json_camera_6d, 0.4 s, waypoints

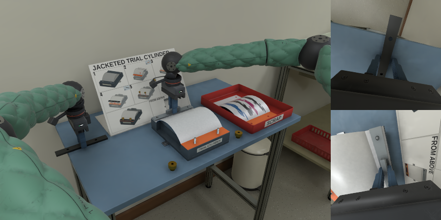R 33 -2 1080, 2 87 49, -53 -40 74, 11. L -323 124 974, 2 87 49, -53 -40 74, 35. Base. Camera 597, -2 -87 -49
{"right": {"position": [0.033, -0.002, 1.080], "rotation": [-0.845, 0.276, -0.457, -0.534, -0.401, 0.745], "gripper": 0.011}, "left": {"position": [-0.323, 0.124, 0.974], "rotation": [-0.847, 0.272, -0.456, -0.531, -0.405, 0.745], "gripper": 0.035}, "base": [0.000, 0.000, 0.000]}

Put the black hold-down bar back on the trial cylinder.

{"right": {"position": [0.031, -0.004, 1.077], "rotation": [-0.845, 0.271, -0.461, -0.534, -0.398, 0.746], "gripper": 0.000}, "left": {"position": [-0.323, 0.128, 0.975], "rotation": [-0.847, 0.272, -0.456, -0.531, -0.405, 0.744], "gripper": 0.010}, "base": [0.000, 0.000, 0.000]}
